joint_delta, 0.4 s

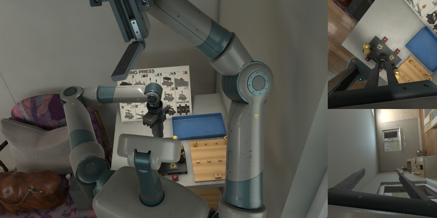R joints 144 -9 -47 63 51 86 53, -2 -6 1904, -93 -35 9, 1 -25 -97, 128. L joints 93 55 -88 122 -87 93 -30, 505 278 1069, 0 0 -100, 99 -12 0, 22. Torso joints 783. Base. Camera -316 -307 2119, 63 41 -66, 49 -87 -7

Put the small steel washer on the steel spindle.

L499500499501499499501511 B500500500
